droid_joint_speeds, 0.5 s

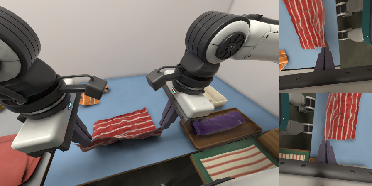R joints 108 51 -82 135 110 -91 -2, 302 -148 140, 6 10 -99, 100 -4 6, 2. L joints 138 29 -111 127 -56 71 -7, 308 91 150, 6 0 -100, -100 3 -6, 2. Torso joints 221. Base. Head -15 42. Camera 151 -22 437, 72 -19 -67, -26 -97 0

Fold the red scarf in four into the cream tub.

[-0.16, -0.14, -0.10, -0.56, 0.01, -0.08, -0.44, 1.00, -0.30, -0.08, -0.07, -0.50, 0.06, 0.18, -0.41, 1.00, 0.003, 0.000, 0.000, 0.000, 0.00, 0.00]
